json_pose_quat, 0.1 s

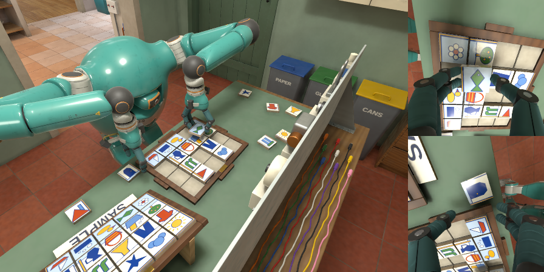R 391 -205 67, 0 3 -100, -99 14 0, 74, tips 0 -46 145, 12 44 147, -12 45 147. L 413 53 72, 9 2 -100, 97 22 9, 51, tips 0 34 145, 12 -34 147, -12 -34 147. Base. Camera 907 -423 657, -51 52 -68, 70 71 2
{"right": {"position": [0.391, -0.205, 0.067], "rotation": [0.009, -0.656, 0.754, 0.011], "gripper": 0.074, "thumb": [0.000, -0.046, 0.145], "index": [0.012, 0.044, 0.147], "middle": [-0.012, 0.045, 0.147]}, "left": {"position": [0.413, 0.053, 0.072], "rotation": [0.028, 0.622, 0.782, 0.035], "gripper": 0.051, "thumb": [0.000, 0.034, 0.145], "index": [0.012, -0.034, 0.147], "middle": [-0.012, -0.034, 0.147]}, "base": [0.000, 0.000, 0.000]}

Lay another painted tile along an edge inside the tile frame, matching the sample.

{"right": {"position": [0.381, -0.227, 0.056], "rotation": [0.003, -0.743, 0.669, 0.002], "index": [0.012, 0.045, 0.147]}, "left": {"position": [0.379, 0.037, 0.062], "rotation": [0.027, 0.649, 0.760, 0.034], "gripper": 0.036, "thumb": [0.000, 0.026, 0.144], "index": [0.012, -0.029, 0.146], "middle": [-0.012, -0.028, 0.146]}}
